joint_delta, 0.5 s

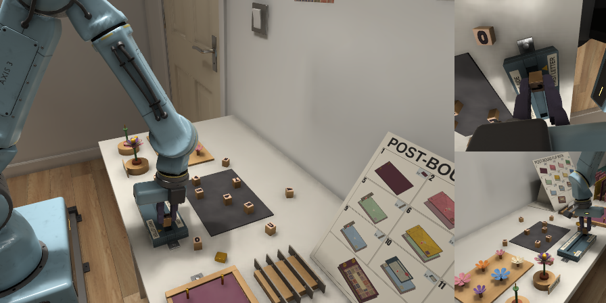R joints -11 27 -25 130 7 39 52, 404 -63 57, -13 0 -99, -99 0 13, 17. Torso joints 462. Camera 269 -642 549, 37 78 -49, 90 -43 -1

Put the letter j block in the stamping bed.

R506520509497519483501494
